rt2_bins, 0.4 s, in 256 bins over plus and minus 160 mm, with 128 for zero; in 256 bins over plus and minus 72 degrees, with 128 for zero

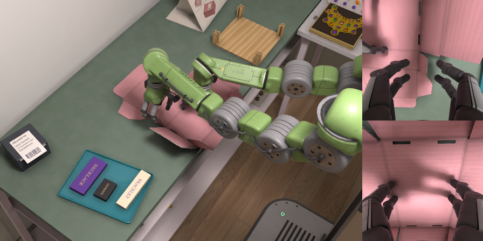R 571 -13 16, 0 0 -100, -100 0 0, 114, tips 18 -65 147, 18 65 147, -18 65 147, -18 -65 147. L 670 124 90, -1 0 -100, 0 100 0, 55, tips 18 35 147, 18 -35 147, -18 -36 147, -18 35 147. Base. Camera 58 916 1365, 33 -51 -80, -82 -57 3

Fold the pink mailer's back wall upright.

0 128 128 128 128 128 128 27 128 128 128 128 128 128 128 128 128 128 128 128 130 128 117 128 128 128 144 128 128 128 128 128 128 128 128 128 128 128 128 128 128 128
